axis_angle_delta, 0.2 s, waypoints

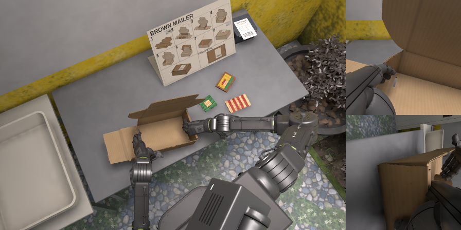R 430 -217 812, 66 -9 -75, 15 99 1, 4, tips 13 35 102, 23 54 106, 3 49 105, -11 45 101, -23 48 91. L 445 -21 885, 1 -62 -79, -99 -11 7, 81, tips 13 31 89, 17 -110 90, 3 -111 91, -11 -111 88, -26 -104 71. Base. Camera 145 100 2050, 28 -22 -93, -62 -78 0

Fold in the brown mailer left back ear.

right position: -0.2 -0.5 -1.1; rotation: -0.89 0.27 0.37 1.1; gripper: 0.0; thumb: 0.6 3.2 -2.2; index: -0.6 -2.2 -1.0; middle: 0.1 -1.1 -0.5; ring: 0.1 -0.2 -0.1; little: 0.0 0.0 0.0
left position: 0.1 -0.2 -0.1; thumb: 0.0 0.0 0.0; index: 0.0 0.0 0.0; middle: 0.0 0.0 0.0; ring: 0.0 0.1 0.0; little: 0.0 -0.1 -0.2
base: 0.0 0.0 0.0
